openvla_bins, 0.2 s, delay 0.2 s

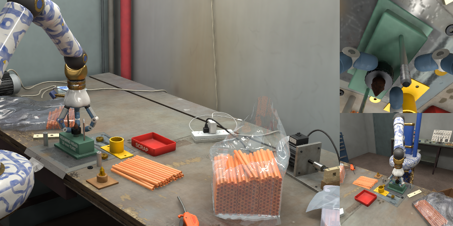R -311 58 1855, -2 95 31, 76 -19 62, 48, tips 0 -33 133, 27 16 132, -27 15 132. Base. Camera 718, 2 -95 -32

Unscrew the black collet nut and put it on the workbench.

137 129 125 128 128 128 84 128 129 128 128 128 128 128 128 128 128 128 128
